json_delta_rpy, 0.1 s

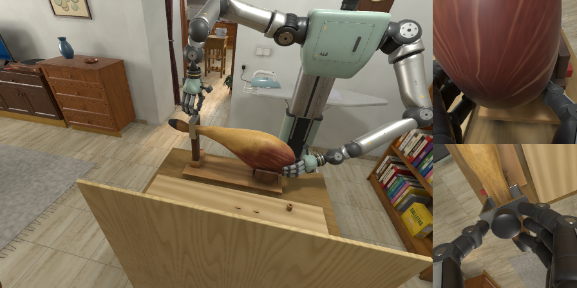R 447 -578 348, 2 -1 -100, 94 -33 2, 44, tips 0 -30 145, 23 24 146, 0 31 147, -23 25 146. L 442 -138 113, 24 -92 -31, -93 -13 -33, 83, tips 0 52 144, 23 -61 147, 0 -49 147, -23 -28 146. Base. Camera 1204 -298 746, -79 -18 -59, -25 97 4

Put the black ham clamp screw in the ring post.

{"right": {"rotation": {"roll": 0.0, "pitch": 0.0, "yaw": 6.7}, "grip": 0.36, "thumb": {"thumb_x": 0.0, "thumb_y": 1.1, "thumb_z": 0.0}}, "left": {"grip": 0.54}}
